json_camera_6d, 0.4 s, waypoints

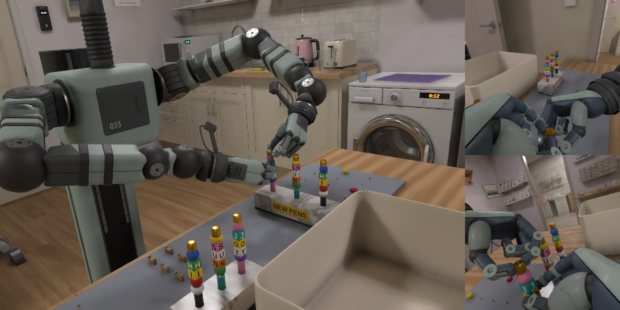R 88 34 817, 66 9 74, 72 17 -67, 3, tips 13 26 104, 14 46 104, 5 38 53, -8 36 47. L 86 1 809, -64 75 15, -14 -31 94, 3, tips 17 -27 92, 16 -46 91, 5 -38 52, -8 -36 47. Base. Camera 410, -8 -94 -32
{"right": {"position": [0.088, 0.034, 0.817], "rotation": [0.183, -0.982, -0.045, 0.725, 0.165, -0.669], "gripper": 0.003, "thumb": [0.013, 0.026, 0.104], "index": [0.014, 0.046, 0.104], "middle": [0.005, 0.038, 0.053], "ring": [-0.008, 0.036, 0.047]}, "left": {"position": [0.086, 0.001, 0.809], "rotation": [-0.751, -0.584, -0.308, -0.143, -0.311, 0.940], "gripper": 0.003, "thumb": [0.017, -0.027, 0.092], "index": [0.016, -0.046, 0.091], "middle": [0.005, -0.038, 0.052], "ring": [-0.008, -0.036, 0.047]}, "base": [0.000, 0.000, 0.000]}

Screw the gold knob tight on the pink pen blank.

{"right": {"position": [0.090, 0.034, 0.817], "rotation": [0.182, -0.982, -0.044, 0.726, 0.165, -0.668], "gripper": 0.000, "thumb": [0.019, 0.065, 0.082], "index": [0.022, 0.011, 0.079], "middle": [0.005, 0.038, 0.053], "ring": [-0.008, 0.036, 0.047]}, "left": {"position": [0.081, 0.002, 0.808], "rotation": [-0.752, -0.646, -0.129, 0.125, -0.332, 0.935], "gripper": 0.000, "thumb": [0.017, -0.051, 0.074], "index": [0.021, -0.026, 0.076], "middle": [0.005, -0.038, 0.052], "ring": [-0.008, -0.036, 0.047]}, "base": [0.000, 0.000, 0.000]}
